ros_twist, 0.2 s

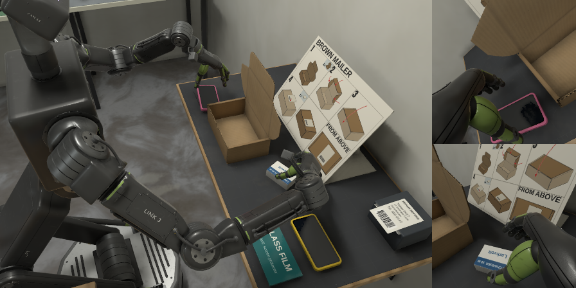R 583 -230 78, -14 66 -74, 93 34 13, 76, tips 15 2 125, 21 92 126, 4 93 125, -12 93 122, -28 94 107. L 517 212 103, -6 1 -100, -98 17 6, 92, tips 15 7 125, 21 -99 126, 4 -101 126, -13 -99 121, -28 -100 105. Base. Camera 98 -791 897, 28 64 -71, 92 -40 0

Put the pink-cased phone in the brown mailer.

right_twist: {linear: {x: 0.000, y: 0.002, z: 0.001}, angular: {x: 0.00, y: 0.00, z: 0.00}}
right_gripper: {position: 0.076}
right_thumb: {thumb_x: 0.000, thumb_y: 0.000, thumb_z: 0.000}
right_index: {index_x: 0.000, index_y: 0.000, index_z: 0.000}
right_middle: {middle_x: 0.000, middle_y: 0.000, middle_z: 0.000}
right_ring: {ring_x: 0.000, ring_y: 0.000, ring_z: 0.000}
right_little: {little_x: 0.000, little_y: 0.000, little_z: 0.000}
left_twist: {linear: {x: 0.020, y: 0.066, z: -0.048}, angular: {x: 0.01, y: 0.11, z: -0.15}}
left_gripper: {position: 0.096}
left_thumb: {thumb_x: 0.000, thumb_y: 0.000, thumb_z: 0.000}
left_index: {index_x: 0.000, index_y: -0.020, index_z: -0.006}
left_middle: {middle_x: 0.000, middle_y: 0.000, middle_z: 0.000}
left_ring: {ring_x: 0.000, ring_y: -0.013, ring_z: 0.002}
left_little: {little_x: 0.000, little_y: 0.000, little_z: 0.000}
cmd_vel: {linear: {x: 0.000, y: 0.000}, angular: {z: 0.00}}
